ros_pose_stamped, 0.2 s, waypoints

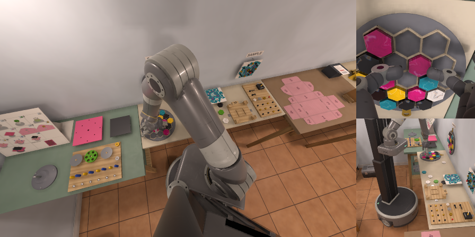R 250 434 37, 4 6 -100, -55 83 3, 40, tips 0 -34 158, 30 109 168, 0 30 161, -30 111 168. Base. Head 19 64. Camera -2 177 877, 41 14 -90, 32 -95 0
pose: {position: {x: 0.2495, y: 0.4344, z: 0.0373}, orientation: {x: -0.287, y: 0.957, z: 0.025, w: 0.028}}
gripper: {position: 0.0401}
thumb: {thumb_x: 0.0000, thumb_y: -0.0335, thumb_z: 0.1581}
index: {index_x: 0.0303, index_y: 0.1093, index_z: 0.1679}
middle: {middle_x: 0.0000, middle_y: 0.0298, middle_z: 0.1606}
ring: {ring_x: -0.0303, ring_y: 0.1109, ring_z: 0.1678}
base: {forward: 0.0000, left: 0.0000, turn_left: 0.000}
head: {pan: 0.327, tilt: 1.121}

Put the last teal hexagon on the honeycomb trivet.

pose: {position: {x: 0.2619, y: 0.4047, z: 0.0438}, orientation: {x: -0.290, y: 0.956, z: 0.022, w: 0.026}}
gripper: {position: 0.0471}
thumb: {thumb_x: 0.0000, thumb_y: -0.0362, thumb_z: 0.1581}
index: {index_x: 0.0303, index_y: 0.1193, index_z: 0.1611}
middle: {middle_x: 0.0000, middle_y: 0.0339, middle_z: 0.1605}
ring: {ring_x: -0.0303, ring_y: 0.1218, ring_z: 0.1600}
base: {forward: 0.0001, left: 0.0000, turn_left: 0.000}
head: {pan: 0.325, tilt: 1.120}
